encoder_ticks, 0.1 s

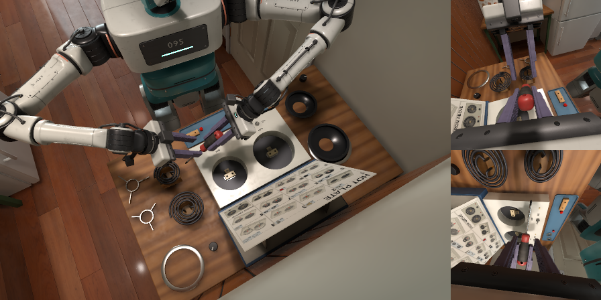R joints 99 54 -97 118 -63 51 -35, 399 -50 1011, 0 67 -75, -100 0 0, 45. L joints 111 45 -115 117 126 -35 141, 400 4 1003, 0 -70 -71, -100 0 -1, 32. Torso joints 365. Base. Camera 752 -65 1809, -35 12 -93, 36 93 -1
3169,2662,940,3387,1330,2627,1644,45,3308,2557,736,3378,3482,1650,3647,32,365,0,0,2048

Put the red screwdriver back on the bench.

3144,2627,927,3383,1289,2591,1670,45,3319,2553,722,3378,3497,1659,3635,23,366,0,0,2048
